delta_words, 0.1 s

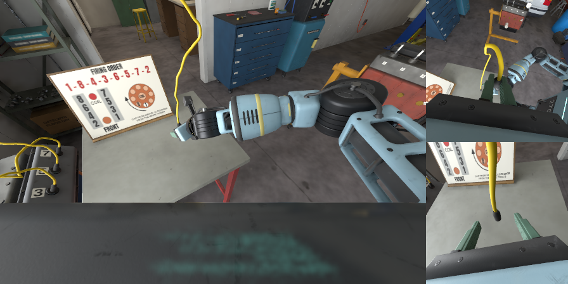R -126 418 396, -54 65 54, 71 0 71, 73. L -166 -38 322, 66 65 39, 50 1 -86, 14. Base. Head 0 52. Camera 1418, 0 79 62, 100 0 0

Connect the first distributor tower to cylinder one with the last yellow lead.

R left 8 down 4 away 9 tipaway 0 close 2 L up 1 tipaway 0 close 14
